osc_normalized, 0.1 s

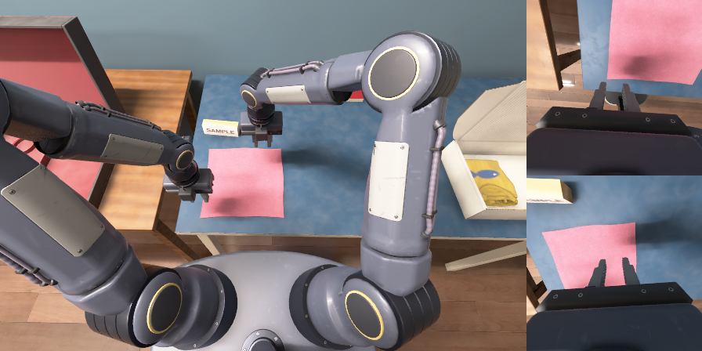R 501 2 129, 8 -3 -100, 0 -100 3, 29. L 327 179 106, 0 -2 -100, 0 -100 2, 29. Base. Head 0 60. Camera 40 1 737, 49 0 -87, 0 -100 0

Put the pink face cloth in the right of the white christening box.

[0.032, 0.092, -0.028, -0.002, -0.009, -0.013, 0.47, -0.002, 0.004, -0.037, 0.000, 0.000, 0.000, 0.47, 0.000, 0.000, 0.000, 0.000, 0.000]
